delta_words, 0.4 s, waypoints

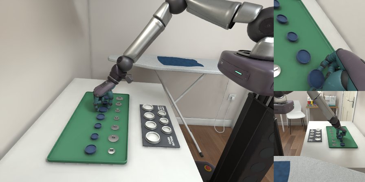R -128 414 633, 0 100 0, -85 0 -52, 25, tips 15 19 124, 15 74 125, 6 44 70, -10 41 62, -21 39 56. Camera 433, 4 44 90, 100 -8 0

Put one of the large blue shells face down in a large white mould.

R right 9 up 22 near 6 ccw 1 close 15t501508499i501492498m500500496r500500497l500500497
